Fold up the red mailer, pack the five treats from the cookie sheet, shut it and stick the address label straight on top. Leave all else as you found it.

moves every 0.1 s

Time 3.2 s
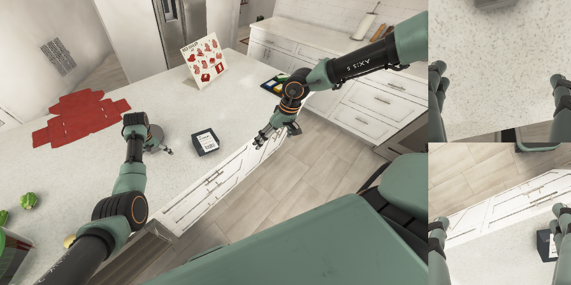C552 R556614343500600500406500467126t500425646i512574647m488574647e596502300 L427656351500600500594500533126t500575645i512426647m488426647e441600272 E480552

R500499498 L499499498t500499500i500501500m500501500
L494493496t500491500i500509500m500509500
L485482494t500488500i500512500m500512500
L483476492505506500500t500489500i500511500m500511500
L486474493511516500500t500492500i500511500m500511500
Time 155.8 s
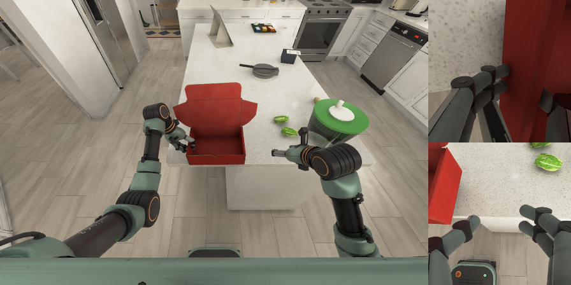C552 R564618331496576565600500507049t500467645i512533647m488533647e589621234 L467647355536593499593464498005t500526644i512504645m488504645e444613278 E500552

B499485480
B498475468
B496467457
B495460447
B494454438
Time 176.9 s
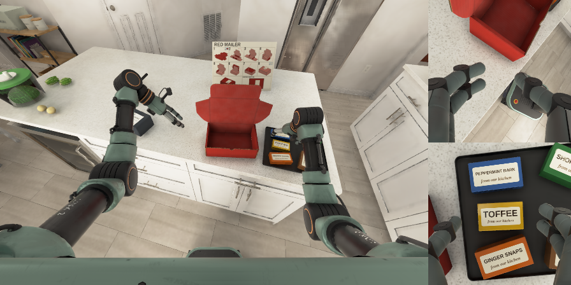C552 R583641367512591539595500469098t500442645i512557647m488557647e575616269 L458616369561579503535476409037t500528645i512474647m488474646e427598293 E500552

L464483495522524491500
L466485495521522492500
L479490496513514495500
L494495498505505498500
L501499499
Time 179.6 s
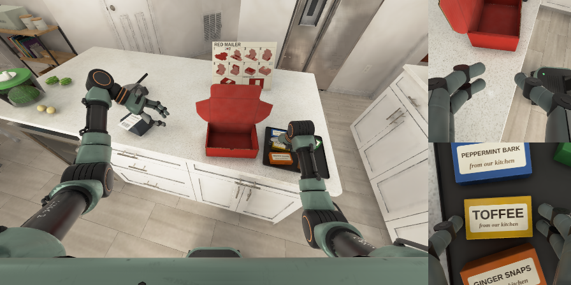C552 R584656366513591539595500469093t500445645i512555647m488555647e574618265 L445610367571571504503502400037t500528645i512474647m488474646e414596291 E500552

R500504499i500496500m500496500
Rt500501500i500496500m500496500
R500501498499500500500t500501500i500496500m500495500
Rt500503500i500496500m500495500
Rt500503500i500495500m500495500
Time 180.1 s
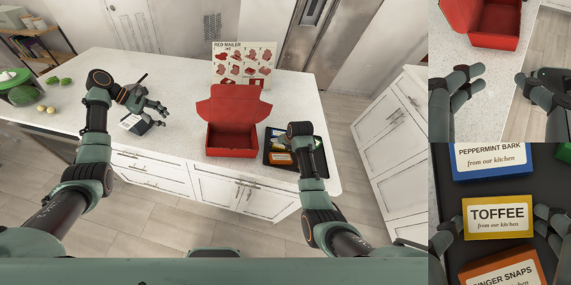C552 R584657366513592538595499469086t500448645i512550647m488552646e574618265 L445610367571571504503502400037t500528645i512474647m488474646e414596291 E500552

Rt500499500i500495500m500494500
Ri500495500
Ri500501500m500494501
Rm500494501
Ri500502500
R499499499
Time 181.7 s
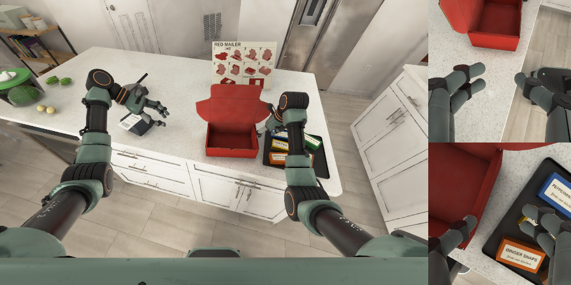C552 R556635369489596524589498545054t500463646i512535647m488533647e562610281 L445610367571571504503502400037t500528645i512474647m488474646e414596290 E500552

R439494505498454504500t500505500i500495500m500495500
R439495505501455506500t500505500i500495500m500495500
R438498505503455508500t500505500i500495500m500495500
R439500505504457508500t500505500i500495500m500495500
R440504505505467507500t500505500i500495500m500495500
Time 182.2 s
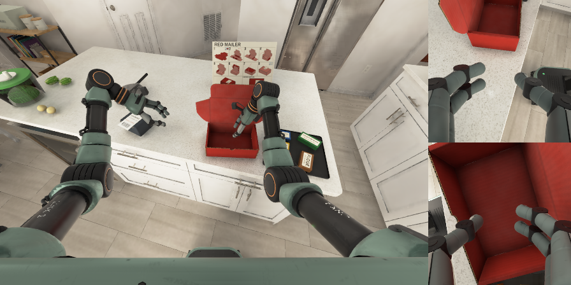C552 R521634372466594506524503597039t500471646i512528647m488526647e546600291 L445610367571571504503502400037t500528645i512474647m488474646e414596291 E500552

R445506504504479506500t500505500i500495500m500495500
R466504501502489504500t500505500i500495500m500495500
R489500499t500505500i500495500m500495500
Rt500505500i500495500m500495500
Rt500505500i500495500m500495500
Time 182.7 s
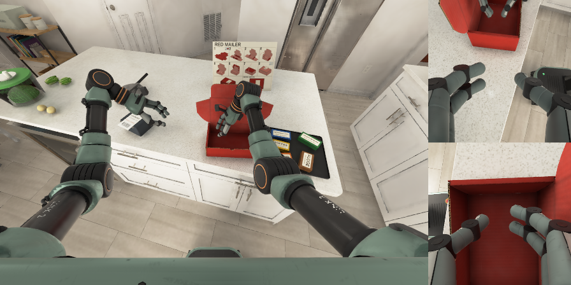C552 R506636373460591501504501600025t500478646i512521647m488519647e540595294 L445610367571571504503502400037t500528645i512474647m488474646e414596290 E500552

Rt500505500i500495500m500495500
Rt500505500i500495500m500495500
R501500499t500505500i500495500m500495500
R502500499t500505500i500495500m500495500
Rt500505500i500495500m500495500
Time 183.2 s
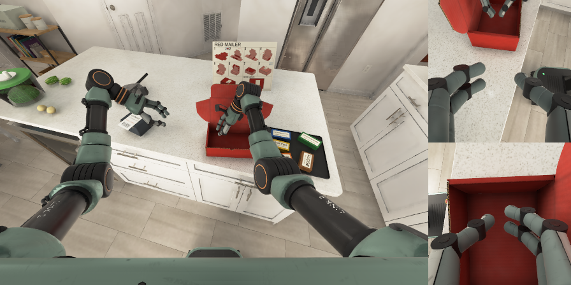C552 R506636373460591501505501600010t500486646i512514647m488512647e540595294 L445610367571571504503502400037t500528645i512474647m488474646e414596290 E500552

R502498498t500505500i500495500m500494500
Rt500505500i500494500m500494500
Rt500505500i500494500m500495500
R514498497500504499500t500491500i500508500m500510500
R538496495498511497500t500481500i500519500m500520500
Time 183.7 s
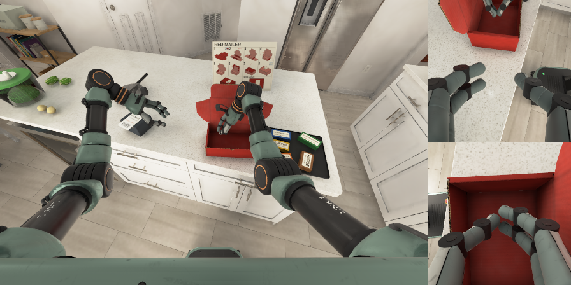C552 R508636373460592502507501600000t500491646i512508647m488507647e541596293 L445610367571571504503502400037t500528645i512474647m488474646e414596290 E500552

R556496494497522495500t500474500i500523500m500528500
R562498493496534493500t500472500i500527500m500526500
R561500492496542492500t500472499i500530499m500529499
R560501492497546493500t500475499i500527499m500526499
R560502492499546494500
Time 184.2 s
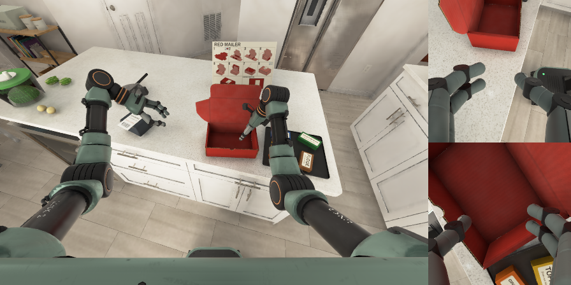C552 R540635370477596517565502576079t500451646i512547647m488547647e554607285 L445610367571571504503502400037t500528645i512474647m488474646e414596291 E500552

R560503493501546495500t500492500
R559504493504545497500
R559505493506545499500m500501500
R558507493508545501500
R557511493510544502500
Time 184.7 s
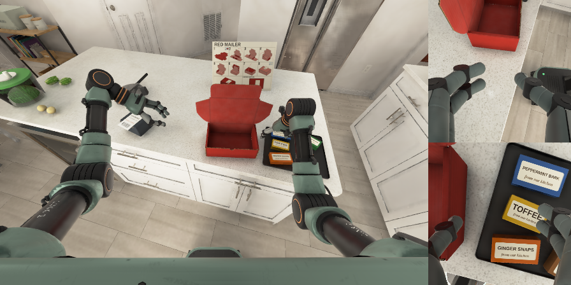C552 R573638367503594533600497499096t500443646i512556646m488556646e570614274 L445610367571571504503502400037t500528645i512474647m488474646e414596291 E500552

R543510494509534501500
R519504497505516500500
R504500499
hold
hold
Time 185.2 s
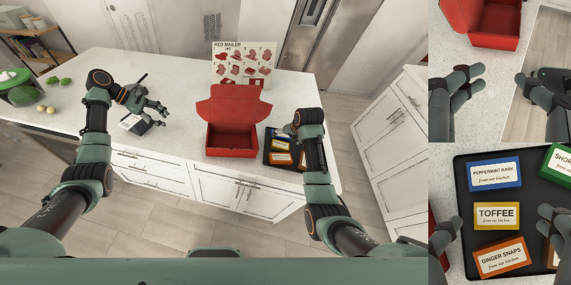C552 R584641366513591539595500469096t500443646i512556646m488556646e576616269 L445610367571571504503502400037t500528645i512474647m488474646e414596291 E500552

hold
hold
R500499498
hold
R499499499
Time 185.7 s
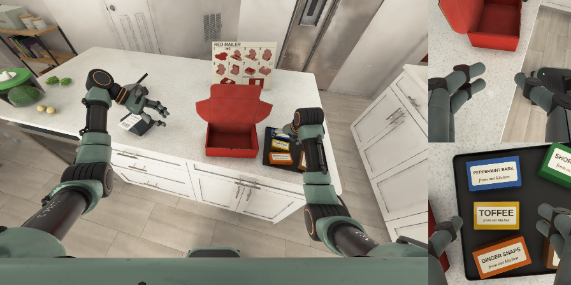C552 R584641366513591539595499469096t500443646i512556646m488556646e576616269 L445610367571571504503502400037t500528645i512474647m488474646e414596291 E500552

hold
R500499499
R500501499t500498500i500503500m500502500
R499508499500501500500
R498516500500502500500
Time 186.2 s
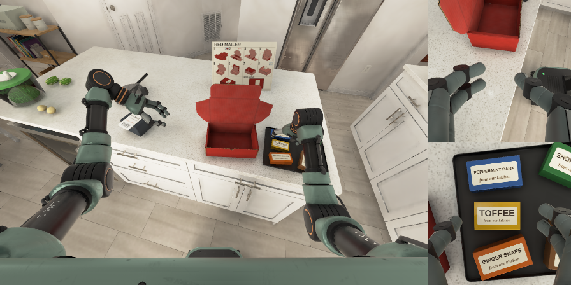C552 R584642366513591538595499469099t500442646i512558646m488557647e575616269 L445610367571571504503502400037t500528645i512474647m488474646e414596291 E500552

R498521500
R498521500500502500500
R499522499
R499519498500502500500
R500511498
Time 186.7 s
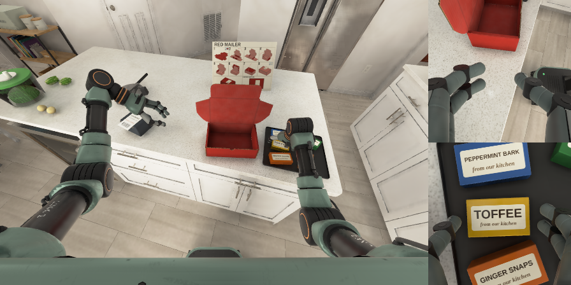C552 R583654366515592537594499465100t500441646i512558646m488558646e572618266 L445610367571571504503502400037t500528645i512474647m488474646e414596291 E500552

R500503499501500500500
hold
hold
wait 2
R500500499t500506500i500494500m500495500
R500502499
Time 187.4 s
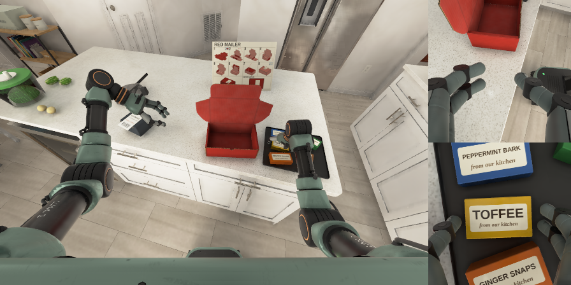C552 R583655366515591538594499465098t500442646i512558646m488557646e572618266 L445610367571571504503502400037t500528645i512474647m488474646e414596291 E500552

R500504499i500494500m500495500
R500504499i500494500m500495500
Ri500494500m500495500
Rt500501500i500494500m500494500
Rt500503500i500494500m500494500
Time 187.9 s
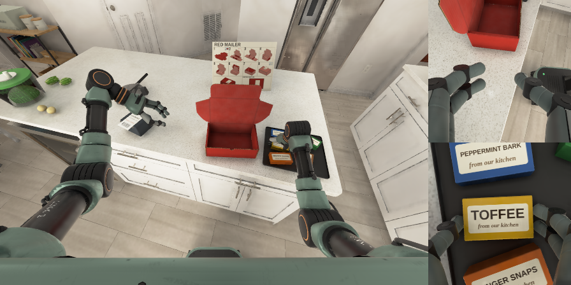C552 R583657367515591538594499465086t500447646i512549646m488552646e572619266 L445610367571571504503502400037t500528645i512474647m488474646e414596291 E500552

Rt500504500i500494501m500494501
R500500499t500499500i500500501m500494501
Rt500499500m500494500
hold
Ri500501500m500495500
Rt500506500i500498499m500497500
Rt500513500i500493500m500493501
Rt500518499i500489499m500488500
Rt500518500i500488500m500486500
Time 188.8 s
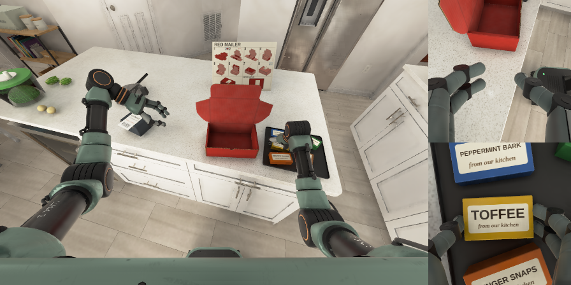C552 R583657367515591538594499465080t500450645i512547647m488547646e572619266 L445610367571571504503502400037t500528645i512474647m488474646e414596291 E500552

Rt500517499i500486499m500484499
R500495499
R500488499
R501476500t500517499
R498467500499497500500
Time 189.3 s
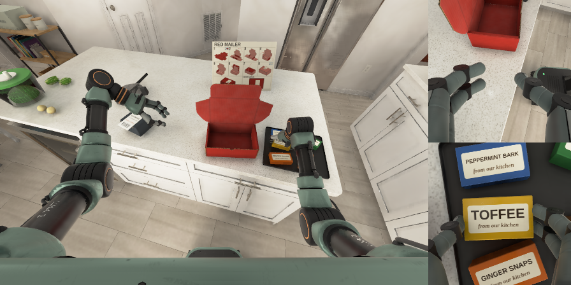C552 R583650366514591538594499466080t500450646i512547646m488546646e572618266 L445610367571571504503502400037t500528645i512474647m488474646e414596291 E500552

R485462501495484499500
R470464502491470499500
R457472504491462499500
R451482504492461500500
R449487504493461501500
